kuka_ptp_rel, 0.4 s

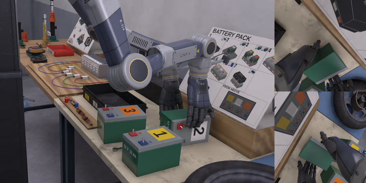R joints 33 29 -52 77 25 -95 108, 482 -158 118, 0 63 -78, 0 -78 -63, 0, tips 55 103 75, 21 107 123, 6 107 125, -13 110 121, -37 116 93. L joints 1 40 -66 53 55 -59 132, 474 -122 79, 1 -87 -49, 1 -49 87, 0, tips 56 -104 75, 22 -110 123, 6 -109 125, -13 -110 121, -37 -116 93. Torso joints 734. Base. Camera -116 -1052 534, 38 87 -32, 92 -38 6

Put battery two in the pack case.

R: PTP_REL {A1 -1.46, A2 0.28, A3 0.18, A4 0.59, A5 0.12, A6 -0.71, A7 1.59}
R: SET_middle({middle_x -0.5, middle_y -1.2, middle_z 0.0})
L: PTP_REL {A1 0.33, A2 -0.14, A3 0.11, A4 0.14, A5 0.10, A6 -0.03, A7 -0.44}
